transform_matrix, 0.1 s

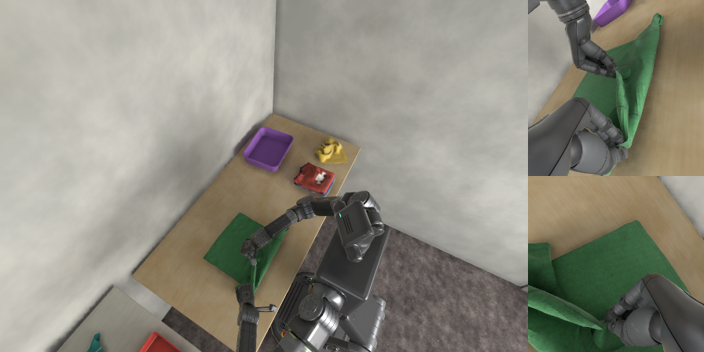R 371 52 49, -29 -9 -95, 91 28 -31, 0, tips 13 47 123, 21 51 126, 3 44 124, -13 47 121, -28 49 109. L 291 214 48, 6 -7 -100, -64 76 -9, 0, tips 16 -39 125, 20 -52 126, 6 -50 127, -12 -47 121, -28 -49 109. Base. Camera 76 456 1383, 30 -52 -80, -87 -50 0
right matrix: -0.293 0.910 -0.294 0.371 0.956 0.280 -0.089 0.052 0.002 -0.307 -0.952 0.049; gripper: 0.000; thumb: 0.013 0.047 0.123; index: 0.021 0.051 0.126; middle: 0.003 0.044 0.124; ring: -0.013 0.047 0.121; little: -0.028 0.049 0.109
left matrix: -0.763 -0.644 0.057 0.291 -0.646 0.760 -0.070 0.214 0.002 -0.090 -0.996 0.048; gripper: 0.000; thumb: 0.016 -0.039 0.125; index: 0.020 -0.052 0.126; middle: 0.006 -0.050 0.127; ring: -0.012 -0.047 0.121; little: -0.028 -0.049 0.109
base: 0.000 0.000 0.000

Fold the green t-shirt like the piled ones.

right matrix: -0.328 0.898 -0.294 0.359 0.945 0.312 -0.102 0.052 0.000 -0.311 -0.950 0.065; thumb: 0.019 0.075 0.108; index: 0.019 0.033 0.117; middle: 0.005 0.038 0.120
left matrix: -0.763 -0.644 0.056 0.291 -0.646 0.760 -0.070 0.215 0.003 -0.090 -0.996 0.048; thumb: 0.019 -0.072 0.108; index: 0.019 -0.034 0.117; middle: 0.005 -0.039 0.121; little: -0.028 -0.050 0.109
